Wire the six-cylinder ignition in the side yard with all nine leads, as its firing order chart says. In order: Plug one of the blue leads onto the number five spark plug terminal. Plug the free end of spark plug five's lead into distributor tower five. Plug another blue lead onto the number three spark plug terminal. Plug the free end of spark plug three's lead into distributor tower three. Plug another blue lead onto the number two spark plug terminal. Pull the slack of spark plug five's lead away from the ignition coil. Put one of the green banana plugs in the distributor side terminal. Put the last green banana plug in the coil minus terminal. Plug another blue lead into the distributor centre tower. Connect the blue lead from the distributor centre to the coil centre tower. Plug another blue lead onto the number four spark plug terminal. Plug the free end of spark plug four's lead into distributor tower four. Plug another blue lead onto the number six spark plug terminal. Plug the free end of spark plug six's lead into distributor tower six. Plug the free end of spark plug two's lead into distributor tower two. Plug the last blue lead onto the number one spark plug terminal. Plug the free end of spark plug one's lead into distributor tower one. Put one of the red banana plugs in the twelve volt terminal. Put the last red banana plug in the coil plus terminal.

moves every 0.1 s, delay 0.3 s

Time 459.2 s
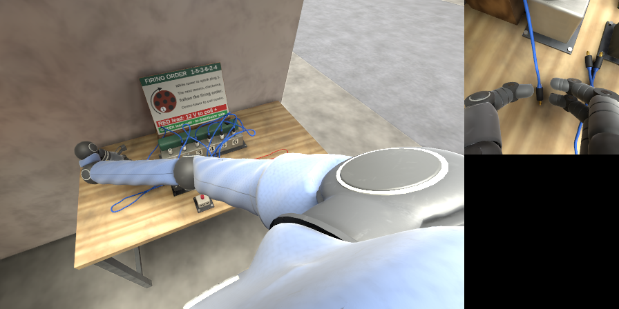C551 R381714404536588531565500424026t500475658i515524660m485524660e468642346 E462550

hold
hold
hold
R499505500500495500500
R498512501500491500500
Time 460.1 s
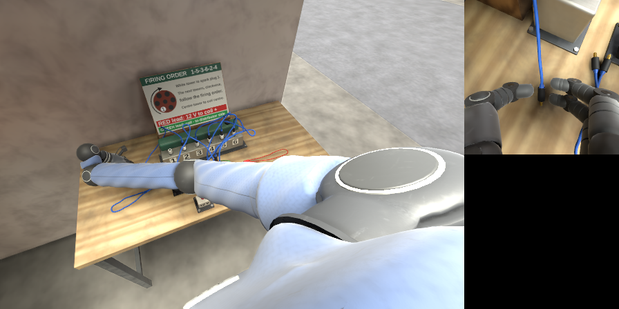C551 R380719405533588534573500431026t500475658i515524660m485524660e468646342 E462550

R500501499501499501500
hold
hold
hold
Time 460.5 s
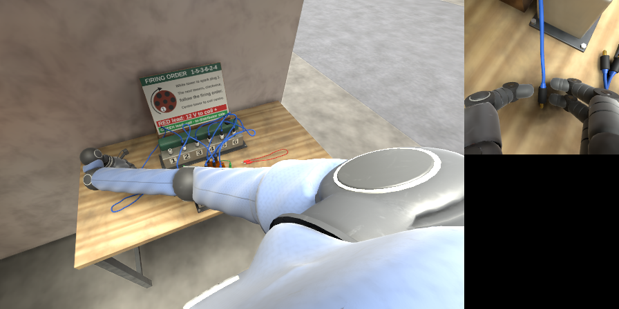C551 R380722405532588535574500432026t500475658i515524660m485524660e468648338 E462550

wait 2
R501499498500501500500t500504500i500495500m500495500
R501500498499501500500
R500500498t500504500i500495500
Rt500503500i500495500m500495500
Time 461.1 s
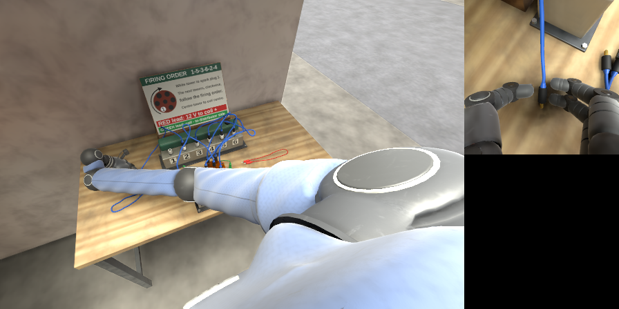C551 R380722405532588535573500432025t500476658i515523660m485523660e468648338 E462550

Rt500503500i500495500m500495500
Rt500503500i500495500
Rt500504500i500495500m500495500
Rt500499500i500495500m500501500
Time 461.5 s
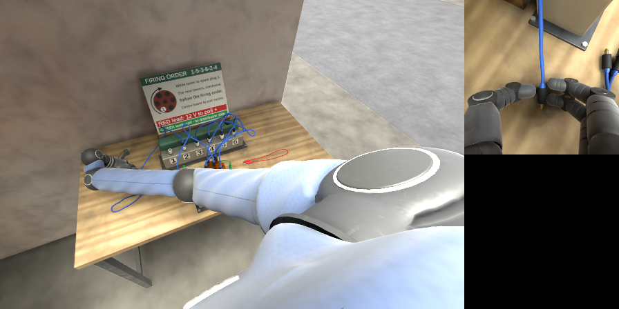C551 R380723405532589534573500432016t500480659i515518660m485518660e467649338 E462550

Ri500495500
Ri500495500
Ri500495500
Ri500494500
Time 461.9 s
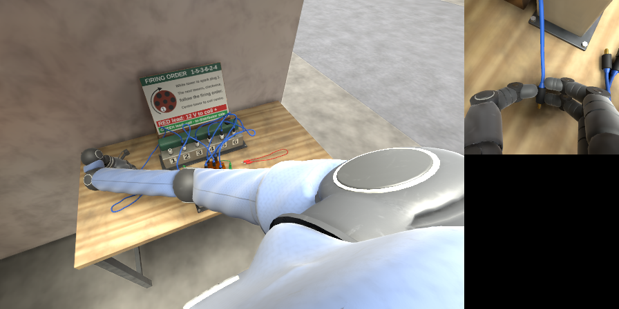C551 R380723405532589534573500432011t500481659i515512660m485516661e467649338 E462550

Ri500494499
R501497499t500504499i500498498m500498499
R501494499t500507497i500496496m500496498
R500490499t500510495i500494495m500493497
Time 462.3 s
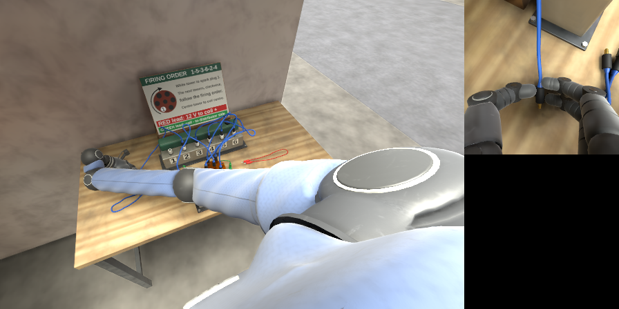C551 R380723405532589534573500432011t500479659i515507661m485517660e467649338 E462550

R500486499t500510495i500492495m500493497
R501484499
R501485499t500509496m500493497
R500488498t500509496i500491496
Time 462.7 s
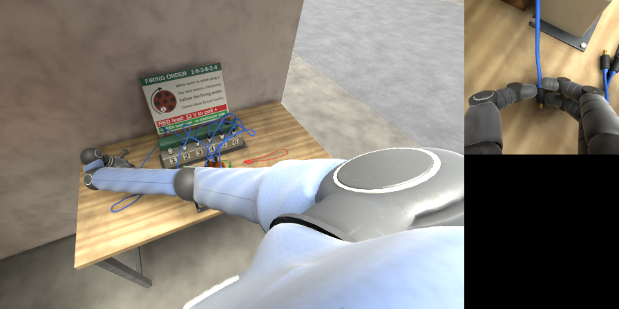C551 R380721405532589534573500432007t500482658i515507660m485515659e468647341 E462550

R500492499t500507497i500493497m500495498
hold
Rm500494498
hold
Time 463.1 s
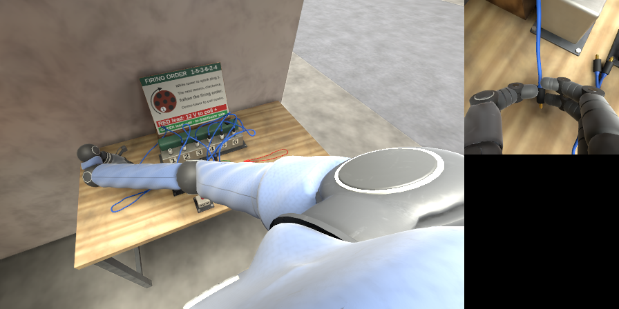C551 R380716405532589534573500432006t500483658i515507661m485515660e470645344 E462550

R501496499t500509496i500492495m500493497
R504485499501497501500t500512494i500489493m500490495e515504510
R508473499501493503500t500513493i500488493m500489495
R513462500502490504500t500513492i500487492m500488494
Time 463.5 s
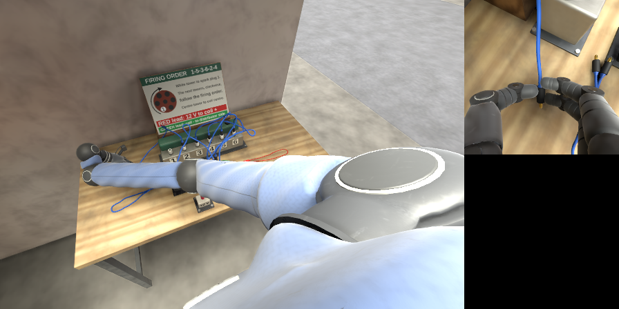C551 R380715405532589534573500432006t500483658i515507661m485516660e470645345 E462550

R515455499503489504500t500515491i500486491m500487493e539496532
R516453499503488503500t500516491i500485491m500486493e541498527
R516453498503488503500t500517490i500485490m500485492e539499523
R517453498504488504500
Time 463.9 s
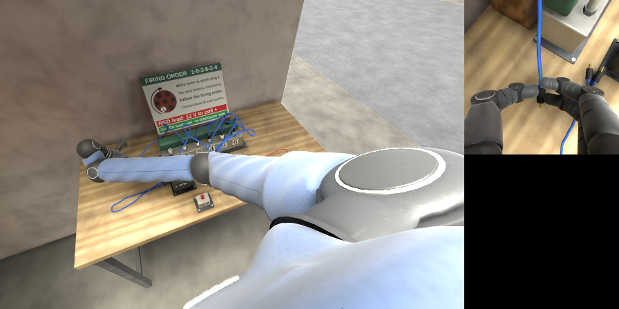C551 R384703405524589540581505441004t500484658i515506661m485515660e487644359 E462550

R518453499504487504500i500485491
R519453499505487503500m500484492
R520455499506488504500
R522455499507488504500t500517490
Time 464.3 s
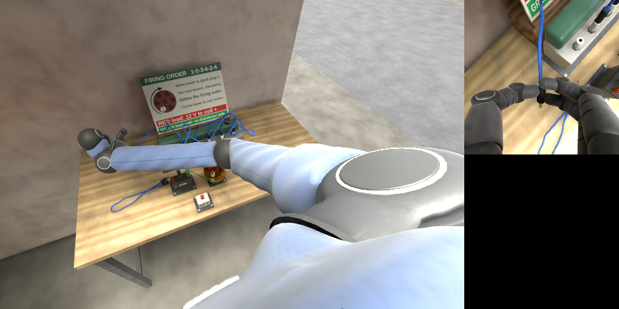C551 R392680405508587549591514460003t500485658i515506660m485515660e505641371 E462550

R523456499508489504500
R525456499509489505500
R526459498509489505500
R528461498510490506500e544489511
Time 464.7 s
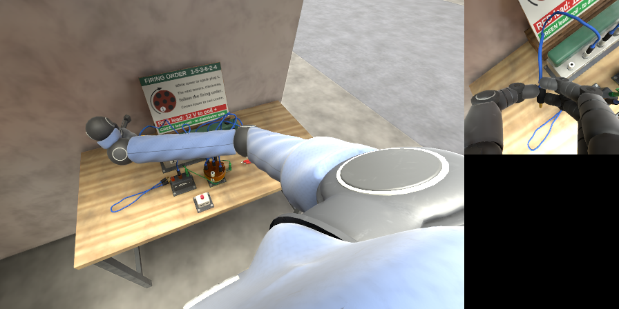C551 R401660405493581558595524479003t500485658i515505660m485515660e522634380 E462550

R530462499511490507500e547489509
R532465499511491507500
R534469498511492508500
R537473499512492510500
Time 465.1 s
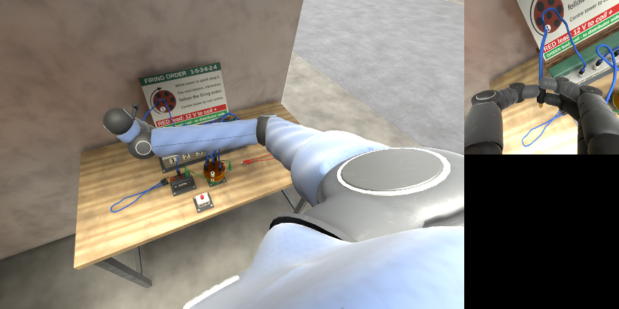C551 R411645405477571566594533497003t500485658i515505660m485515660e542628386 E462550

R536477498512493510500
R525486498509496507500
R511494498505499503500e517503494
R503499498502500502500e506502497
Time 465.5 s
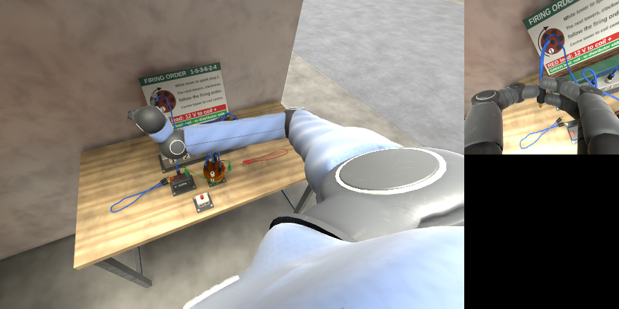C551 R426632405460555573588544515003t500485658i515505661m485515661e567626384 E462550

R503498498502500502500
R504497496
R507497496502500501500
R507496496503500502500
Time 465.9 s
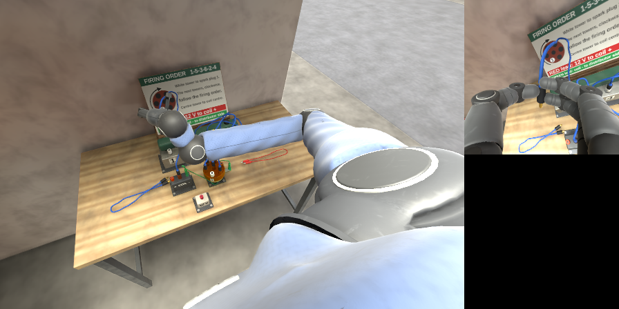C551 R431629405455548575585548521003t500485658i515505661m485515661e571627383 E462550

R502496493502499502500e499540473
R499495492502498502500e494562456
R502498494502500502500e499562450
R508497499503501502500e504552450
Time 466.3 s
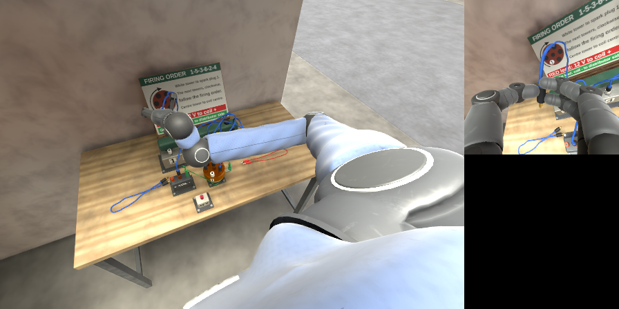C551 R434628406453545576584549523003t500485658i515505661m485515661e574633378 E462550

R508498498503501502500e505548450
R505497497503500502500e504543451
R506497497503500502500e505539450
R510498498503501503500e509537445
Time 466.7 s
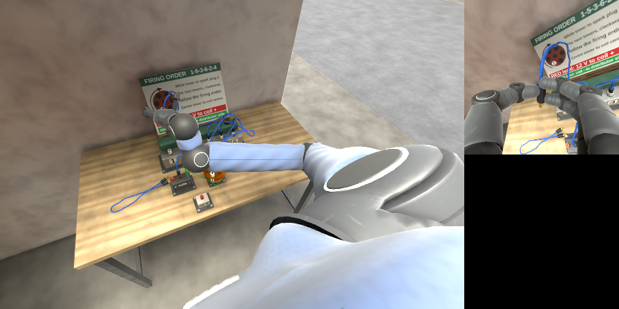C551 R436628405450542576582551525003t500485658i515505661m485515661e574656358 E462550

R513498497503500504500e517535439
R515499497504499505500e527523448
R516500496505499506500e536508465
R516499496505499506500e540496481
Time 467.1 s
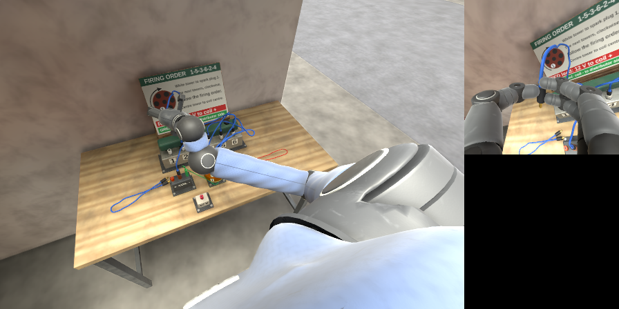C551 R439627406449538577580553527003t500485658i515505661m485515661e577671336 E462550

R516500497504499506500e544488490
R523501498505498508500e559479490
R532502498507497511500e573470484
R537504496508497512500e576465481
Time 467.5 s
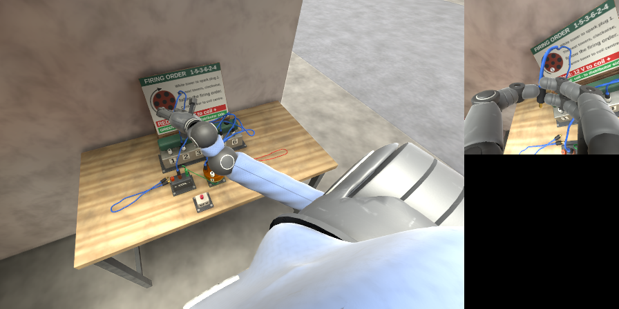C551 R447627406445530578576557531003t500485658i515505661m485515661e591672325 E462550

R538504496509497511500e569465479
R537504497509497510500e562466478
R538506497508497509500e555465477
R539507496508497508500t500517489i500484489m500483491e550465475
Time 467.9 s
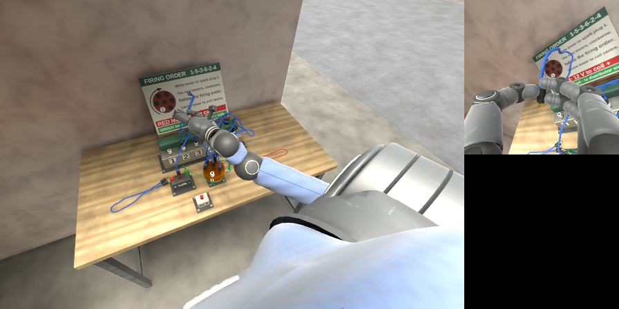C551 R462629404437510577563566542003t500485658i515505661m485515661e620659317 E462550

R540507495509497506500
R542508494509497505500
R542510492509498502500
R542512490509498499500
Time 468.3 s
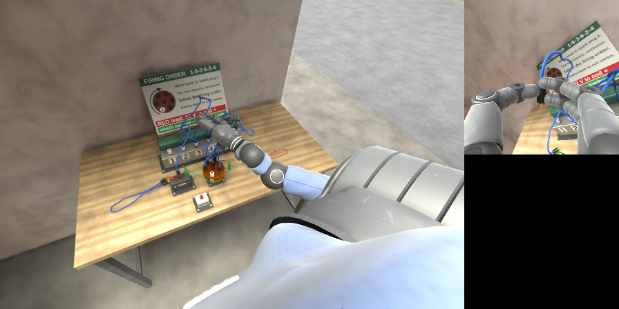C551 R479631403432494573552567553003t500485658i515505661m485515661e642644306 E462550

R539513488509498496500
R536514487508499492500
R534516486508499489500e524473468
R532518484508497485500e520480455
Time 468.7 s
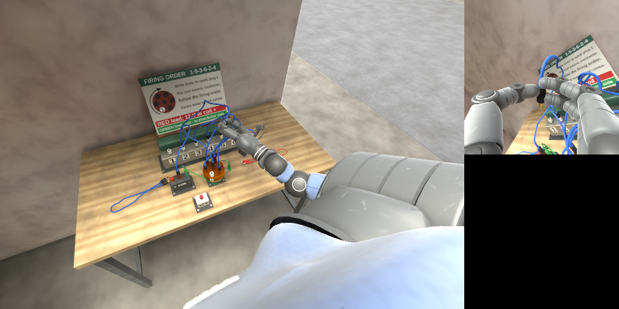C551 R497637399429486569550558564003t500485658i515505661m485515661e657627298 E462550

R530520482507495482500t500516491i500486491m500485492e519479454
R526524483507489480500t500515491i500486491m500488494e517473467
R521528486508483478500t500517490i500485490m500486493e515471483
R511530492507477480500t500519489i500483489m500485492e509479504
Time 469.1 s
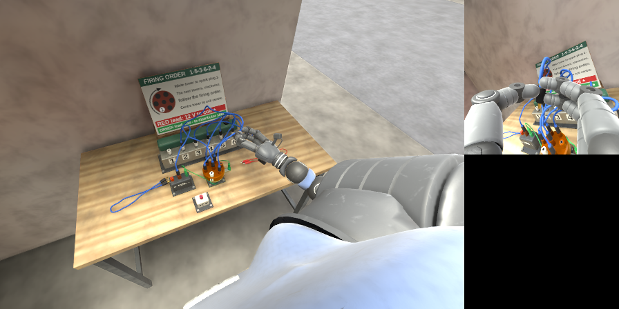C551 R510644393424493564556542571003t500484659i515506662m485513660e666616282 E462550

R500530497506473485500t500519488m500484491e501491527
R491527502505472491500e495493552
R484524505504472497500e491487573
R483520505503476501500
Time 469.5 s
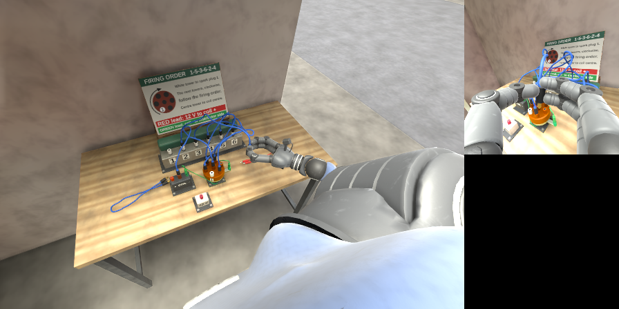C550 R517657388410511541543518589003t500485659i515506662m485514661e669608282 E462550

R486516505503481503500
R487514504503484503500
R489513504503487504500
R491512505502490504500
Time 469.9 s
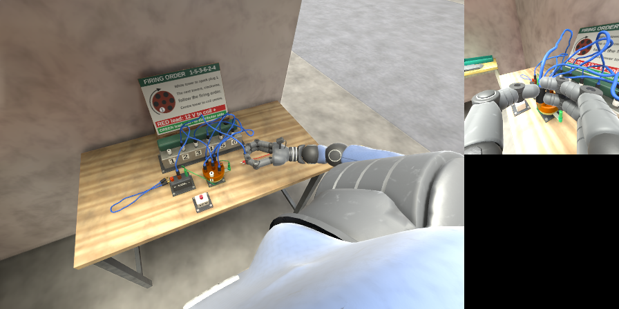C551 R511668387401512506507511599003t500485659i515506662m485514661e665605308 E462550

R492512505502491504500
R492512505502492504500
R492514508502493504500
R491517514501495503500e478524517
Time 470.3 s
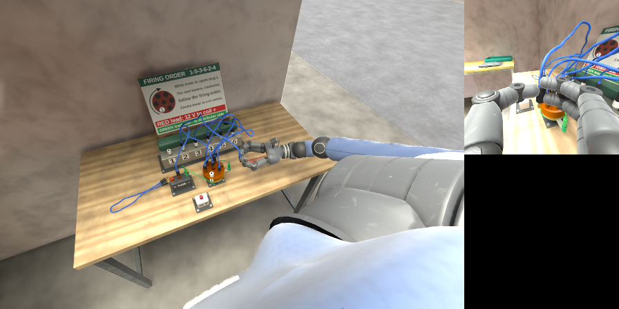C551 R507674390401505488488507599003t500485659i515506662m485514661e657609324 E462550

R490519520e475534511
R485519520501499500500e473534510
R474514517
R468509512
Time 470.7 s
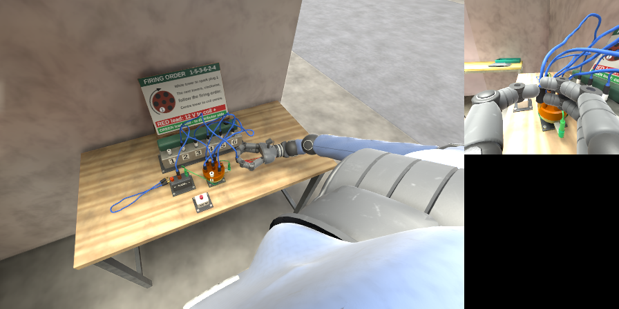C551 R504682395402500479479505598003t500485659i515506662m485514661e647619331 E462550

R471504504
R477501497
R485500495
R489498496
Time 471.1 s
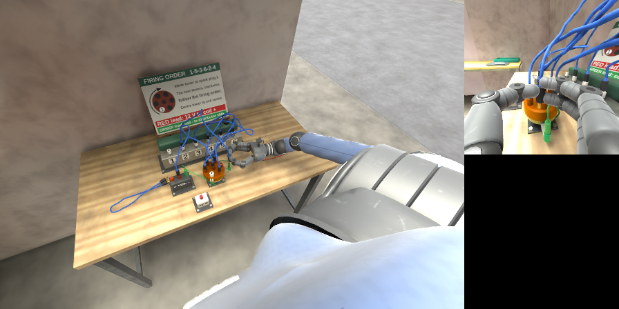C551 R493688402402500478478504597003t500485659i515506662m485514661e637630336 E462550

R492499496
R494499497
hold
hold
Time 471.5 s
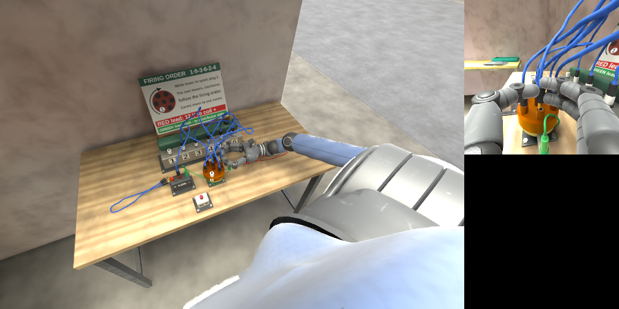C551 R486688401402500478478504598003t500485659i515506662m485514661e634632337 E462550

hold
hold
hold
R500499498
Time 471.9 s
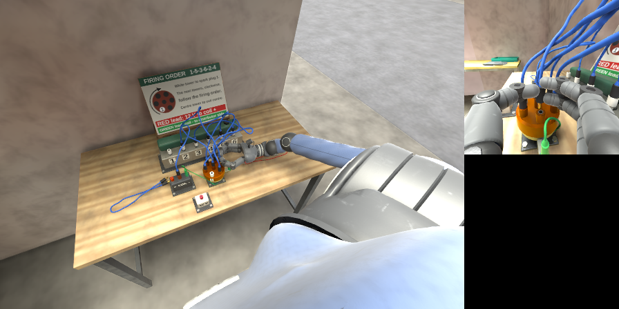C551 R485688401402500478478504598003t500485659i515506662m485514661e634633336 E462550

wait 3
R501501498505500502500
R501503497509500503500
R500503497507500502500t500517489i500484489m500485492
R500503499t500518488i500483489
R500503499t500519488m500484491
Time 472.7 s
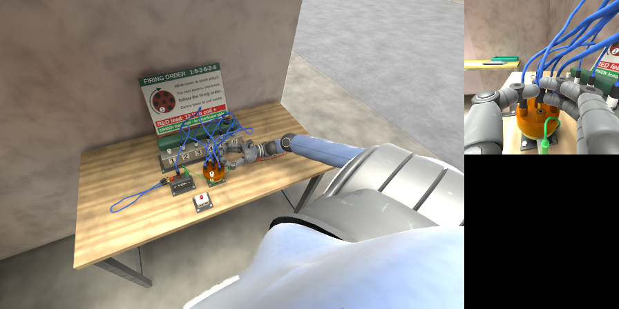C551 R486689401402500479479499598003t500485659i515506662m485514661e634633337 E462550

R499503498
R499502498
R499502498t500517489i500484490m500485492
R499503498t500519488i500483489m500484491
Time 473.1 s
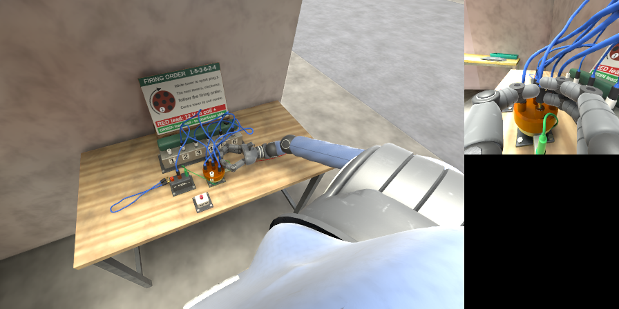C551 R485691401402499478479495598003t500485659i515506662m485514661e633633337 E462550

R499503497
R499504497
R500505497
hold
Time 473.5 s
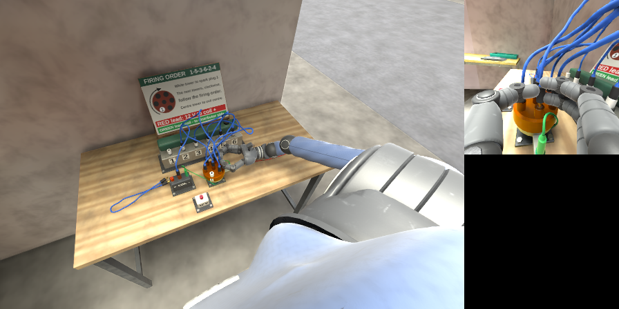C551 R485692401402499479479495598003t500485659i515506662m485514661e633634337 E462550

hold
hold
hold
R500504497t500519487i500482488m500483490
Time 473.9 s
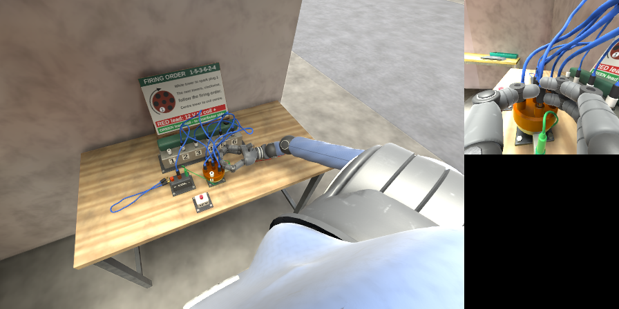C551 R485693401402500479479495598003t500485659i515506662m485514661e632634338 E462550

R500507498
R499509497t500520487
R499511497
R501512497
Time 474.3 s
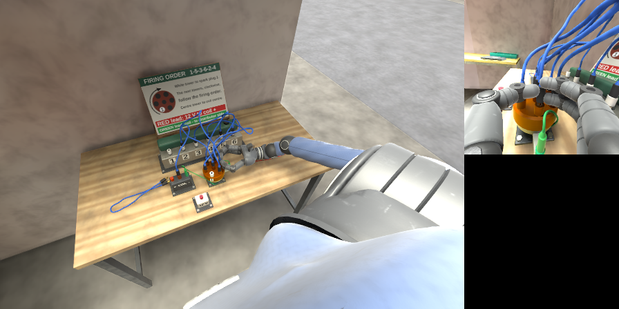C551 R485693402402499478479494598002t500485659i515506662m485514661e632634338 E462550

R502513498
R501514498
R500514497
hold
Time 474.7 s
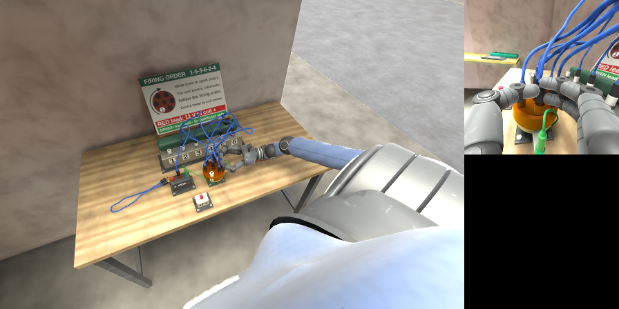C550 R485694402402499478478494597002t500485659i515506662m485514661e631634339 E462550

hold
R500510498t500517488i500484489m500485491
R500507498t500508494i500496494m500494495
R500503498t500497498i500510497m500503498
R500501498t500493500i500514499m500507500
R499499498499500500500t500493501i500514499m500507500
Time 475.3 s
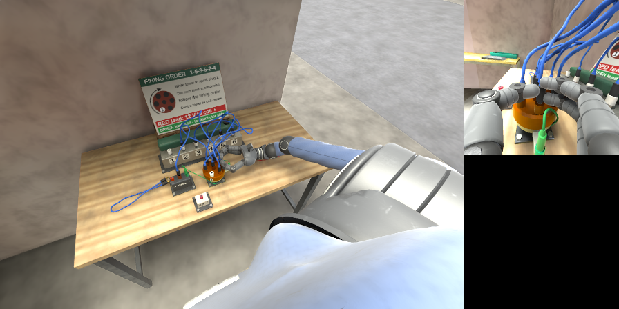C550 R485694402402500478479494598003t500485659i515506662m485514661e632634339 E462550

R498497497499500499500t500493501i500511500m500506501
R499496496499500498500t500498500i500504500m500502500
R499495496498500498500i500500501
R499496497498500498500t500501500i500498501
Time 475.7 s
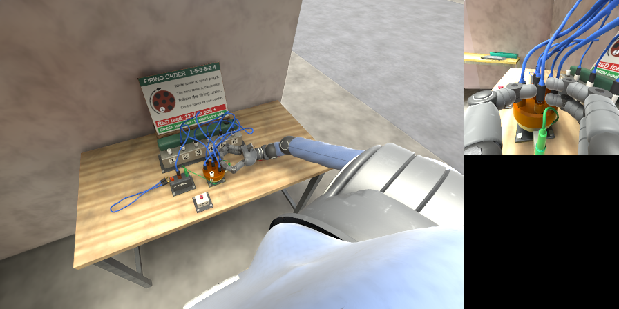C551 R485694401402500479479496598021t500478659i515521660m485521660e632634337 E462550

R498498498499500498500i500498500
hold
R499498499500500499500t500501501
hold
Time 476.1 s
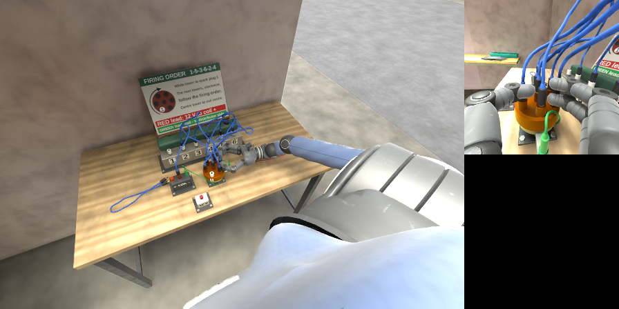C551 R485693400402503479479499598021t500478658i515521660m485521660e633633337 E462550

hold
R499499498t500504500i500496500m500496500
Rt500505500i500495500m500495500
Ri500495500
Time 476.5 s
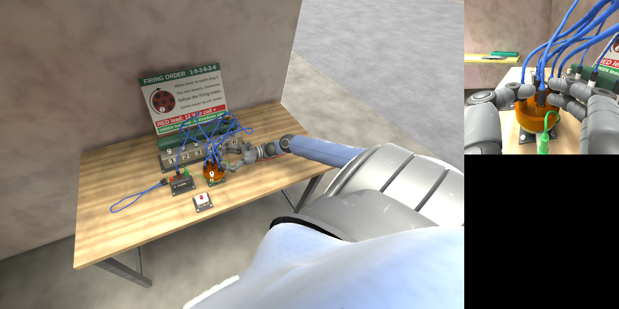C551 R485693400402504478478500598020t500478659i515521660m485521660e633633337 E462550

Rt500504500i500495500m500501500
Rt500498500i500495500m500501500
Ri500495500
Ri500495500
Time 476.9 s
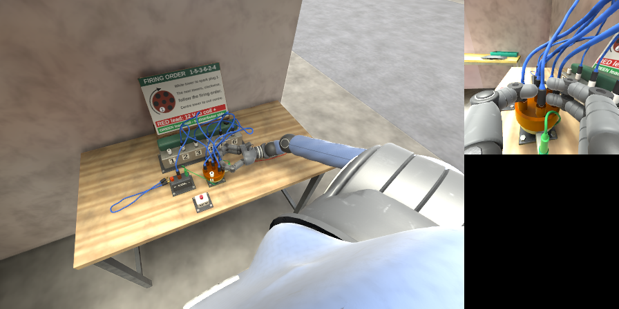C551 R484693400402504478478500598012t500482659i515516660m485518660e633633337 E462550

Ri500495500
Ri500495500
Ri500494500
Ri500494499
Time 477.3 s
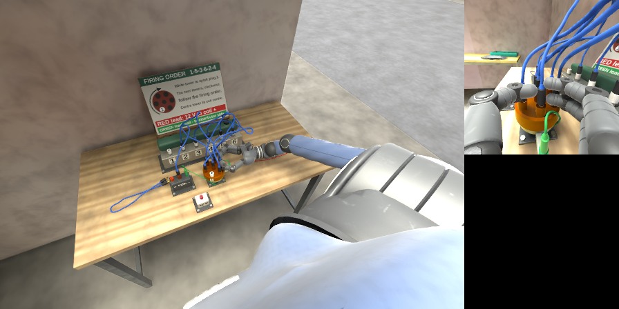C551 R484693400402504478478500598012t500481659i515511660m485519660e633633337 E462550

Ri500494499
Rt500505498i500496497m500497499
Rt500512494i500491494m500491496
Rt500519489i500486490m500486493
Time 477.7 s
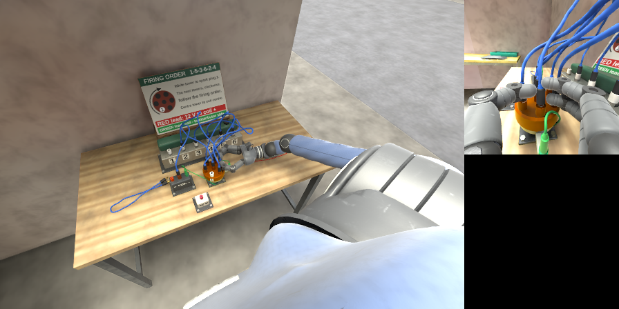C551 R485693400402504478478500598011t500480659i515508661m485519660e633633337 E462550

Rt500519489i500484490m500486493
Rm500486493
Rt500517490
Rm500485493
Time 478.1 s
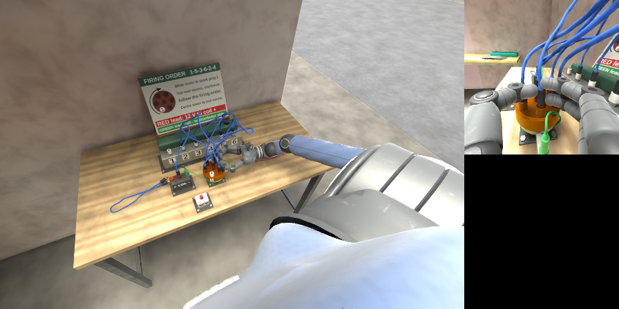C551 R484693400402504478478500598005t500484657i515506660m485517659e633633337 E462550

R500501499i500485491
R500503499t500517490
R499505499
R499508498
R501509499t500518489
